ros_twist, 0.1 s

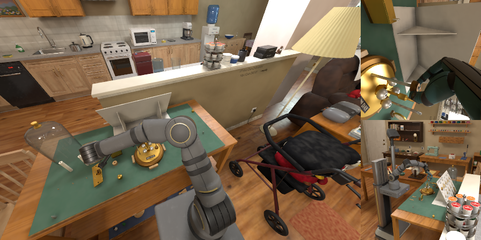R 449 208 159, 6 -69 -72, 100 7 1, 9, tips 12 25 104, 13 54 105, 6 38 53. Base. Camera 17 129 660, 68 -27 -68, -37 -93 0

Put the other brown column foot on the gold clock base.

twist: {linear: {x: -0.002, y: -0.004, z: -0.117}, angular: {x: 0.00, y: 0.00, z: 0.00}}
gripper: {position: 0.000}
thumb: {thumb_x: 0.000, thumb_y: 0.000, thumb_z: 0.000}
index: {index_x: 0.000, index_y: 0.000, index_z: 0.000}
middle: {middle_x: 0.000, middle_y: 0.000, middle_z: 0.000}
cmd_vel: {linear: {x: 0.000, y: 0.000}, angular: {z: 0.00}}
